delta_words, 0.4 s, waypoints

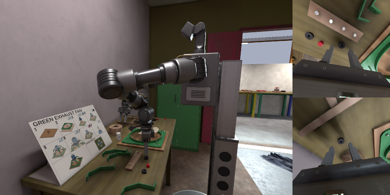R -217 400 1255, -15 96 -24, 86 0 -50, 45. L 1 403 740, 0 100 0, 1 0 100, 46. Base. Camera 459, 0 14 99, 100 0 0

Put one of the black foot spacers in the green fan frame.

R left 7 down 43 near 10 L right 0 tipaway 0 B500500500
